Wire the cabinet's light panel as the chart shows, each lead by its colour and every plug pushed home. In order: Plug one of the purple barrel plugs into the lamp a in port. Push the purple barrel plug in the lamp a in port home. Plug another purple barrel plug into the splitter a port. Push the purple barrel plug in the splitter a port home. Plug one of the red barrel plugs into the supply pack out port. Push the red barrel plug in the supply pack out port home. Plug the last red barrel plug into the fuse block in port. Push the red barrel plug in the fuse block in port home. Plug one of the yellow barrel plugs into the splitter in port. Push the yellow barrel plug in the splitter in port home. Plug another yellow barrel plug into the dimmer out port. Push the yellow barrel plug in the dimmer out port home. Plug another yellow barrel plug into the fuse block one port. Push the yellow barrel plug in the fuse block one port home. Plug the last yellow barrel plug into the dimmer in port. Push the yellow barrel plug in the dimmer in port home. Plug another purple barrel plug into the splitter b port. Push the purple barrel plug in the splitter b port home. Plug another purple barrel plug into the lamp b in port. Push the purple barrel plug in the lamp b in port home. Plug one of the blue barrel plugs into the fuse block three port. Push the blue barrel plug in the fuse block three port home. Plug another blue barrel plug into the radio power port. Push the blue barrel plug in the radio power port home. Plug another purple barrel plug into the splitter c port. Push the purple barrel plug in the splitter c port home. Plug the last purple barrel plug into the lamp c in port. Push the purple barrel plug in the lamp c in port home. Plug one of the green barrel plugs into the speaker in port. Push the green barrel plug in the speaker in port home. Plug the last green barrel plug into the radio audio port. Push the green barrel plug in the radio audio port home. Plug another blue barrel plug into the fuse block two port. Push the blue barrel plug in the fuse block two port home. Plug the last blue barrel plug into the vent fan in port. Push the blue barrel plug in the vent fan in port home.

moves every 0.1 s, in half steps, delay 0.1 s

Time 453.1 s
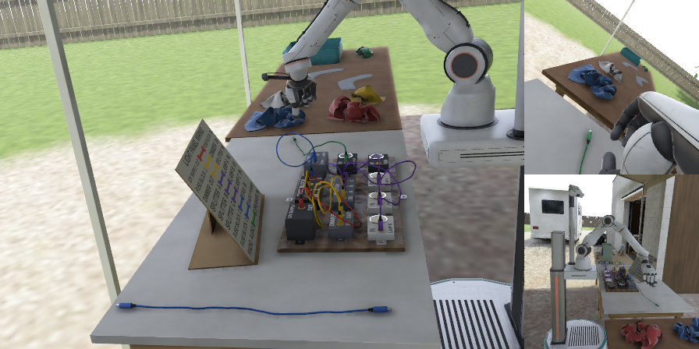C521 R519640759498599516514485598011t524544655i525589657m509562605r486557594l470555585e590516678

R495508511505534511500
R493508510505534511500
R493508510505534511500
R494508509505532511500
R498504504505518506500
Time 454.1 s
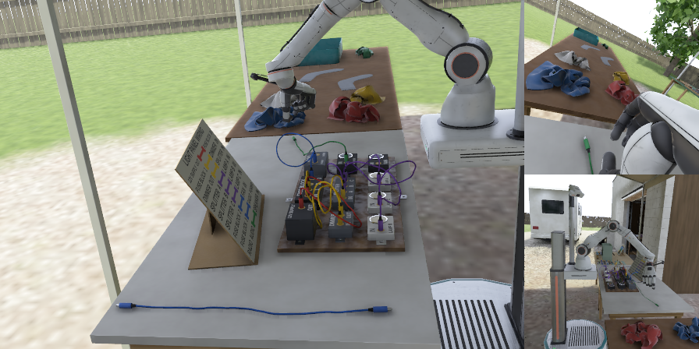C521 R516644763493597524555484582011t524544655i525589657m509562605r486557594l470555585e580526681

R496506508505528511500
R494508509507534512500
R494510509508534514500
R493508508509534513500
R493508508508532511500
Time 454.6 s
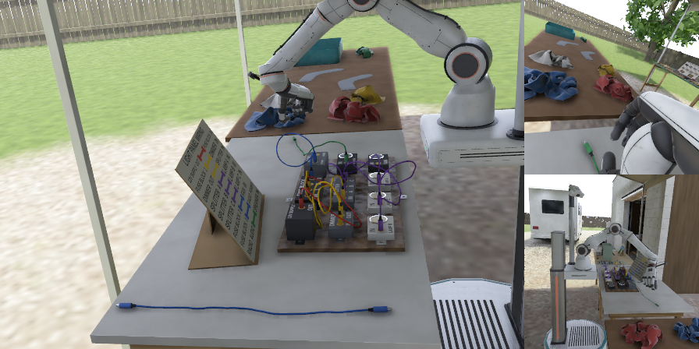C521 R515646766491595531574486566011t524544655i525589657m509562605r486557594l470555585e575532683

R493510508507532512500
R496512508508534514500
R496512508509534513500
R495512506509532513500
R495514506508530514500
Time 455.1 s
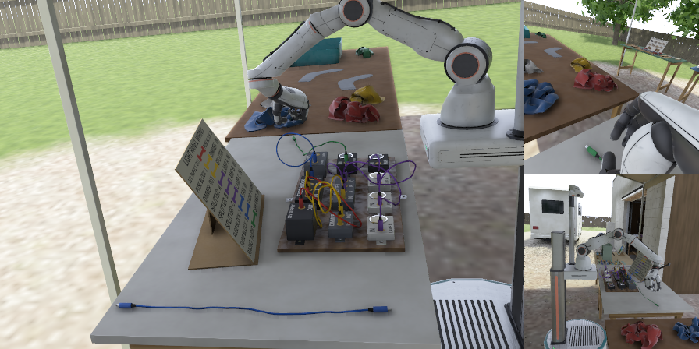C521 R513648769492591542592491537011t524544655i525589657m509562605r486557594l470555585e569544685

R496518508508530514500
R494526509507522510500
R494536509505514506500
R498536507502508503500
R501526504
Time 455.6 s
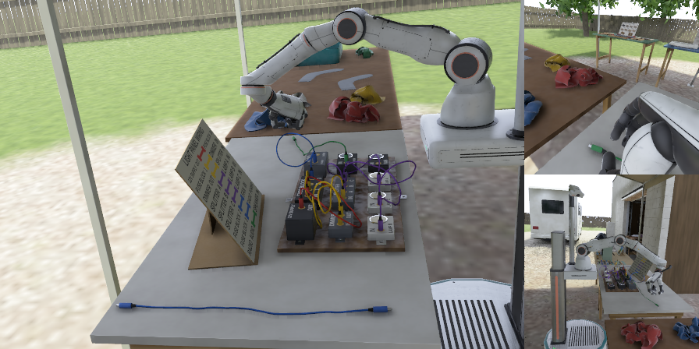C521 R511654771494587549599499515011t524544655i525589657m509562605r486557594l470555585e565556689

R500512503
R500502500
hold
hold
hold
